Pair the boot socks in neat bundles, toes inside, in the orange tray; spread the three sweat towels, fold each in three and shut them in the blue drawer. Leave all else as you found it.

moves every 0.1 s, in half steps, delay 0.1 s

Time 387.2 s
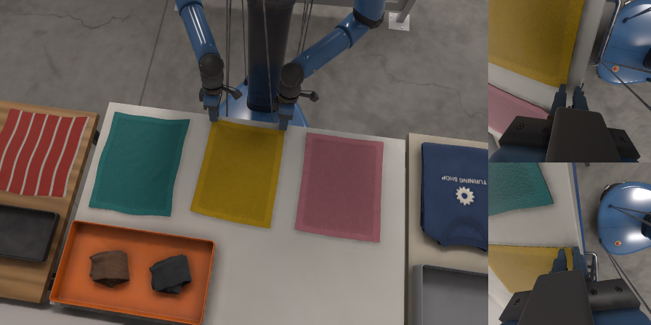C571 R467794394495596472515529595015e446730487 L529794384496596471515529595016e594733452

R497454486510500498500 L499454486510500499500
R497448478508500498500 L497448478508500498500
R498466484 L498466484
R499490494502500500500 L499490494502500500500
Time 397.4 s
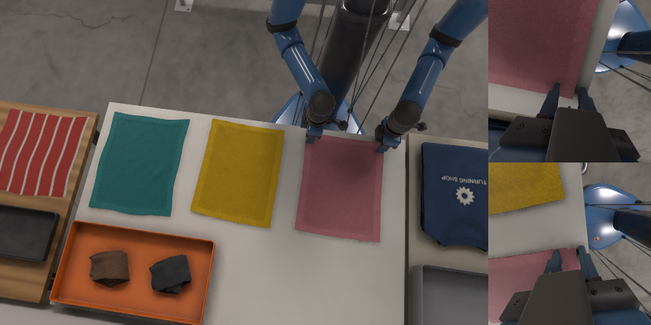C571 R553799375500600496516504599032e527741452 L614799365499600496516504599037e656740435

R497502488 L499504490
R498502490502500500494 L499502490502500500494
R498504490 L498502490
R498504490500500500494 L498502490500500500494
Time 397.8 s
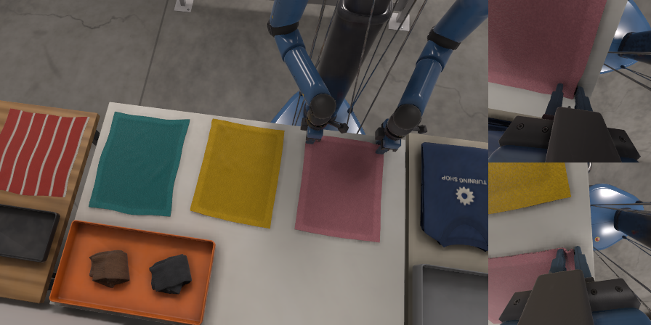C571 R553799372500600497516503599020e528741450 L614799362500600497516503599026e654741433

R498504492
R499504496502500500495 L501504496500500500494
hold
R500504502500500500497 L500502500502500500495
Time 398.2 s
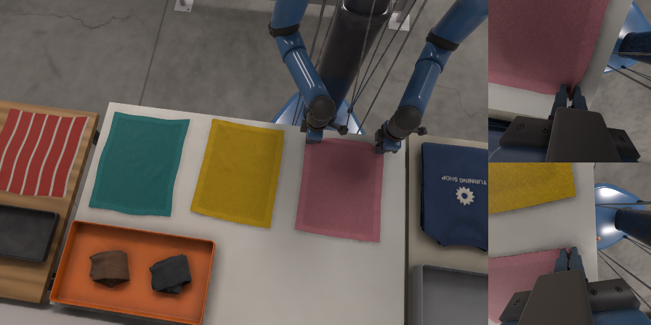C571 R553799371500600497516503599008e528742449 L614799361499600496516504599014e654741432

hold
L500504500500500500497
hold
R499504502502500500497
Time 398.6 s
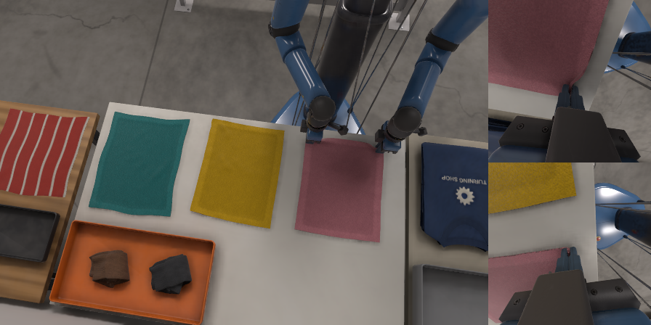C571 R553799371500600496516504599004e528741449 L614799361499600497516503599006e654741432

hold
L500504502502500500497
R500504500500500502504
hold
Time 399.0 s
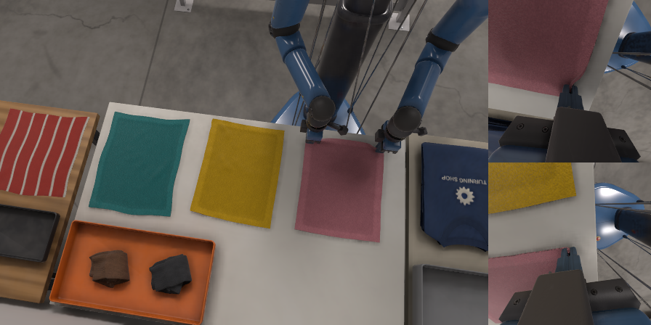C571 R553799371500600497516503599004e528741449 L614798361500600497516503599003e654741432

hold
R499492496500500500490 L501494496500500500500
R498478490 L499482490498500500500
R497464482498500500500 L496468485498500500500
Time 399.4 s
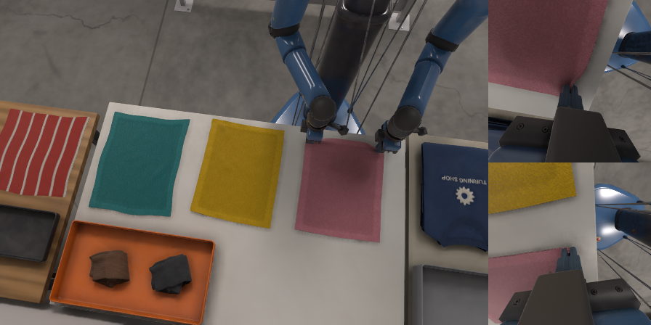C571 R552796370499600497515504599004e529742448 L613796360500600496516504599003e653741432

R497456474494500500500 L494456477496500501500
R494454469494500500500 L494454469494500501500
R493458467494500501500 L493458467494500500500
R494462462494500501500 L493462463494500500500
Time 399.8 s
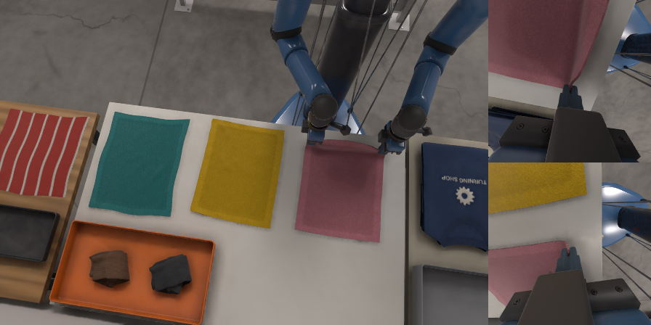C571 R551787364499600492516508598004e531743444 L612787354499600492516508598003e651742427

R493466456492500502500 L491466457492500502500
R492470453 L490470453494500501500
R491476451496500501500 L490476451496500501500
R491486451 L491488451500500500500
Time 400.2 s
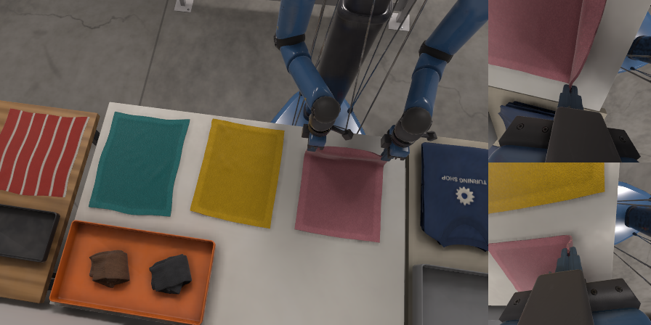C571 R550780355499599489515511598004e534744435 L610781345498599489516512598003e646744419

R491498451504500499500 L491498451504500499500
R492510453512500499500 L491510455512500497500
R493520456518500497500 L491520457517500496500
R494528460522500496500 L493526458522500496500
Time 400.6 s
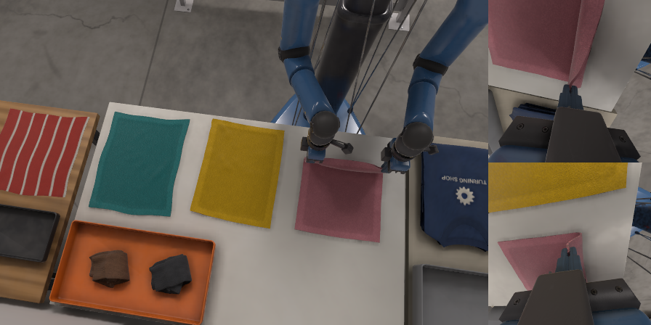C571 R548781344499600495515505599004e536744421 L608781335500600495516505599003e639744406

R493530463524500496500 L494530462524500496500
R493534467526500495500 L494534469526500495500
R493536471528500495500 L494536470528500495500
R494538475528500495500 L497538472528500495500
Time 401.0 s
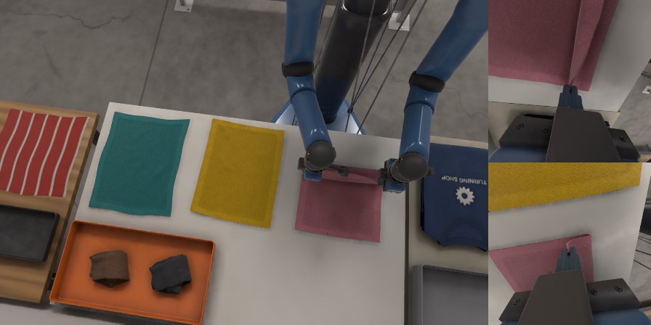C571 R547789336502599514515486598004e537741404 L607789327503599514516486598003e633741390

R494536475526500497500 L495536474526498497500
R497528480520500497500 L497530480520498497500
R497518486514500497500 L498520486514500497500
R499508496508500498500
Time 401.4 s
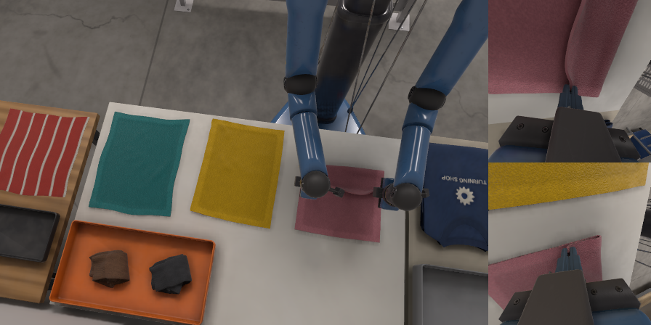C571 R545796331505594532514467593004e537737392 L606796321506594533514467593003e630737377

R500502500 L500500502
L501500504500500502500
hold
hold
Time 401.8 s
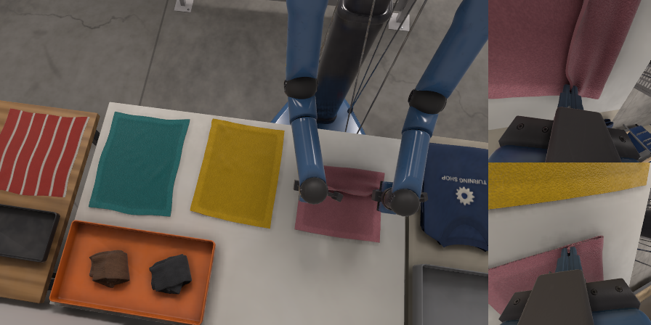C571 R545797331506594533514466593004e537736391 L606796321505594533515466593003e630737377

hold
hold
R500498502502500500516 L500500500502500500517
L500498500
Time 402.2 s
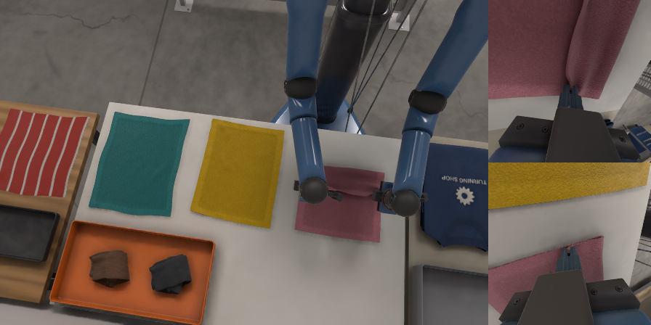C571 R545797331506594534514466593004e537736391 L606797321505594534515466593003e629737376

hold
hold
hold
hold
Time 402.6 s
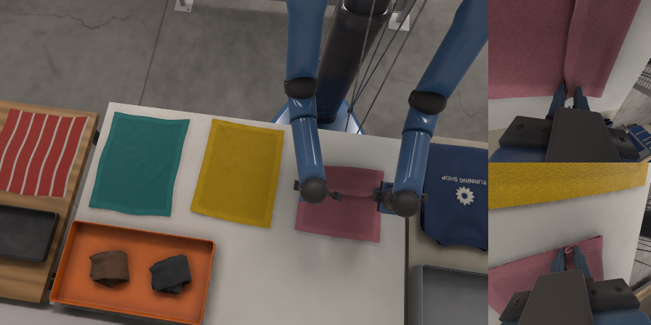C571 R546797331506594534514466593020e537736390 L606796321505594534515465593020e629736376

R499498496496500501500 L500500498496500499500
R498498492490500502500 L500500492490500501500
R498500484486500503500 L498500484486500503500
R496502476484500502500 L496500476484500502500
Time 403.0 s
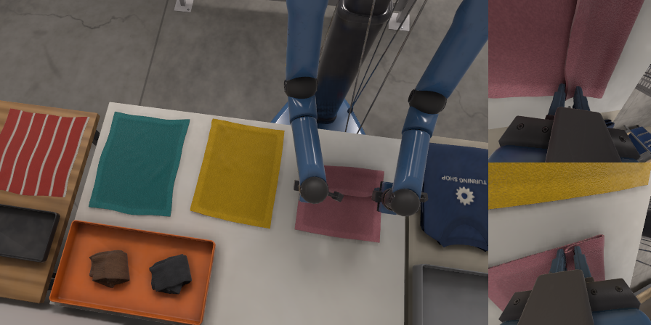C571 R545796329504596528515472595020e537737392 L606797319504596528515472595020e630737378

R494502469484500502500 L494500469484500502500
R493500465486500502500 L494498462484500502500
R496498470488500503500 L496498468488500503500
R498498486
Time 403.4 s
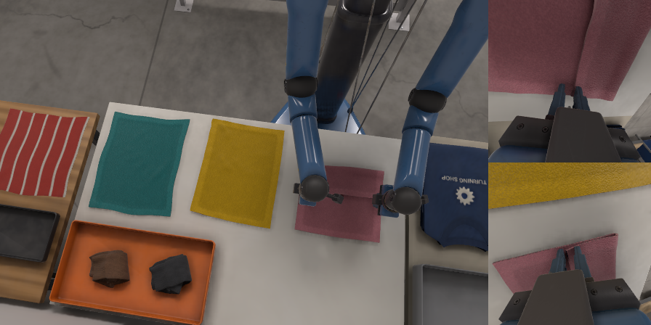C571 R544796322503598518515481597020e537736391 L605796312503598518515481597020e630737377

hold
hold
hold
hold
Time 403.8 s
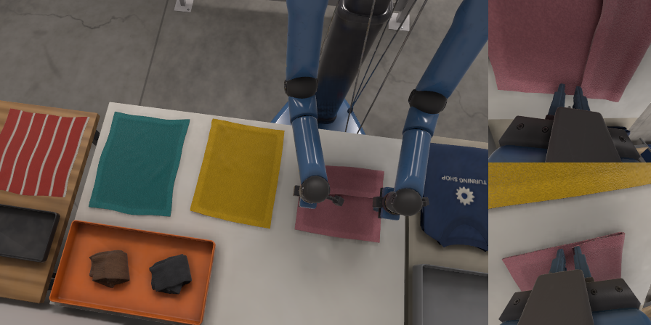C571 R544796321502599517515483597020e537736391 L605796312502598517515483597020e630737377

R493488467492500500516 L493486467492500500516
R488476431484500502500 L488474431482500503500
R485482417484500502500 L485482417484500502500
R483496416488500501500 L484498415490500501500
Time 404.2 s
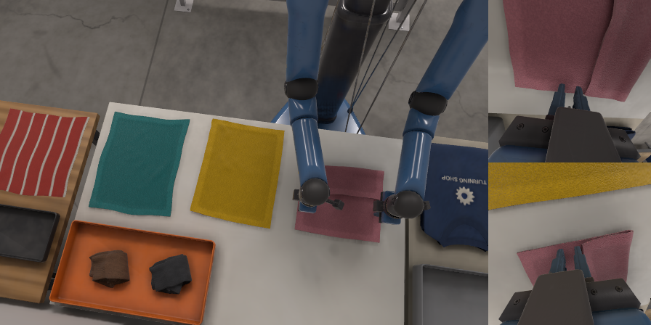C571 R542793312502600509515490598020e537733384 L603793302501600509515491598021e628733370

R478502415490502502500 L484502413492500502500
R478502423492500502500 L484502422492500502500
R488500454 L490500453
L497500486
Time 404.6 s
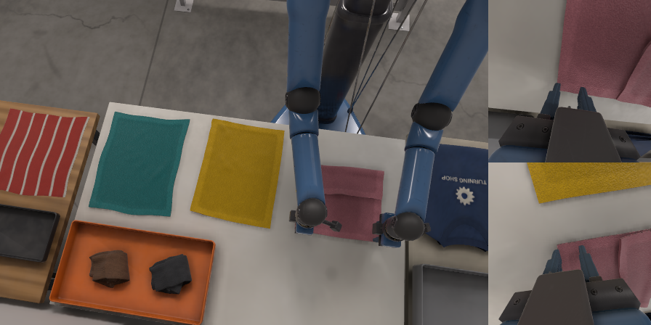C571 R538794293501600504515496599036e536724371 L600794284501600504515496599036e624724357

L500498502498500500500
hold
hold
R498510500 L500510500
